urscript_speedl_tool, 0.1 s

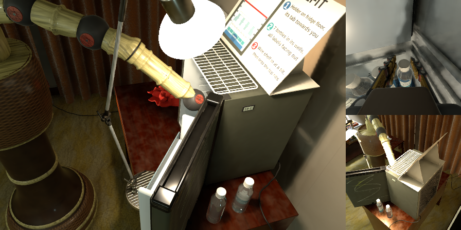R 345 791 769, 86 51 1, 1 1 -100, 45. Base. Camera 1780, 3 69 72, 100 -5 0

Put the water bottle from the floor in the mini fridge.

speedl(in_tool([-0.017, -0.002, -0.128, 0.00, -0.03, 0.00]), a=5)
rq_move(147)
set_base([0.000, 0.000, 0.00])
